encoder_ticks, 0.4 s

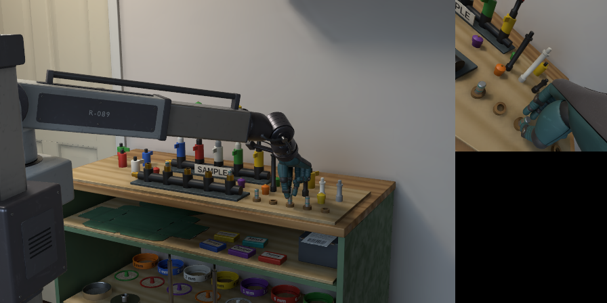R joints 46 80 190 27 -51 -48, 621 -477 890, 0 0 -100, 99 -17 0, 12, tips 15 33 122, 24 59 122, 6 61 123, -9 31 79, -19 32 71. Torso joints 711. Base. Camera -946 -863 1384, 92 33 -23, 34 -94 -1
2570,2954,190,2357,1463,1503,12,15,33,122,24,59,122,6,61,123,-9,31,79,-19,32,71,711,0,0,2048

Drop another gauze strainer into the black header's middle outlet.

2569,2948,190,2352,1467,1502,5,15,36,121,24,56,122,6,57,123,-9,31,78,-18,32,71,711,0,0,2048
